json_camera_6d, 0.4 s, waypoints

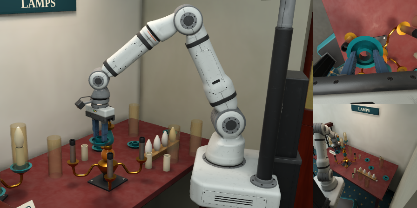R -210 122 1449, -3 95 30, -76 -22 61, 35. Camera 809, 4 -95 -30
{"arm": {"position": [-0.210, 0.122, 1.449], "rotation": [-0.651, 0.211, -0.730, -0.759, -0.221, 0.613], "gripper": 0.035}}

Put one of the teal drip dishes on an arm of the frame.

{"arm": {"position": [-0.174, 0.142, 1.421], "rotation": [-0.650, 0.210, -0.730, -0.759, -0.221, 0.613], "gripper": 0.032}}
